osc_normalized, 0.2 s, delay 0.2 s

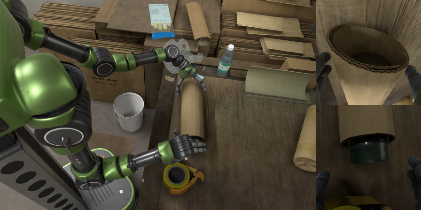R 462 -311 809, 62 -1 -78, 64 -56 52, 126, tips 0 -75 146, 12 74 147, -12 74 147. L 704 -56 797, -2 -46 -89, 71 -63 30, 124, tips 0 71 146, 12 -70 147, -12 -70 147. Camera 78 -581 1781, 35 46 -82, 81 -59 2

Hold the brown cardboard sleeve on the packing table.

[0.000, 0.000, 0.000, 0.000, 0.000, 0.000, -1.00, 0.000, 0.000, 0.000, 0.000, 0.000, 0.000, 0.000, 0.000, 0.000, 0.000, 0.000, 0.000, 0.000, 0.000, 0.000, -0.68, 0.000, 0.037, 0.004, 0.000, -0.014, 0.006, 0.000, -0.013, 0.006]
